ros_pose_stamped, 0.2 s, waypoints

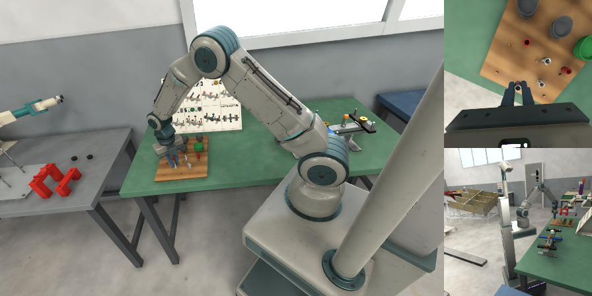R 587 142 863, 1 0 -100, -22 -98 0, 14. Base. Camera -33 451 1451, 56 -54 -63, -74 -66 -9
pose: {position: {x: 0.5874, y: 0.1419, z: 0.8634}, orientation: {x: 0.994, y: -0.108, z: 0.005, w: 0.001}}
gripper: {position: 0.0139}
base: {forward: 0.0000, left: 0.0000, turn_left: 0.000}

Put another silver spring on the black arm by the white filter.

pose: {position: {x: 0.5611, y: 0.1117, z: 0.8983}, orientation: {x: 0.994, y: -0.111, z: -0.001, w: 0.000}}
gripper: {position: 0.0000}
base: {forward: 0.0000, left: -0.0002, turn_left: 0.000}
